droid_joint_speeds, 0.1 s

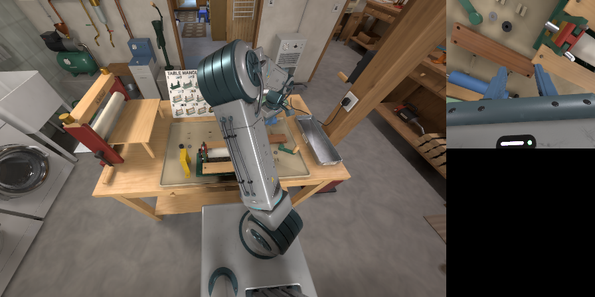R joints -38 34 -68 112 38 59 -80, 497 -100 222, 1 1 -100, -54 84 0, 42. Torso joints 600. Base. Camera -4 145 742, 59 -4 -81, -7 -100 0

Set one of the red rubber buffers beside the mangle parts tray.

[-0.95, -0.07, -0.74, 0.57, 0.06, -0.08, 1.18, 0.61, 0.000, 0.000, 0.000, 0.00]
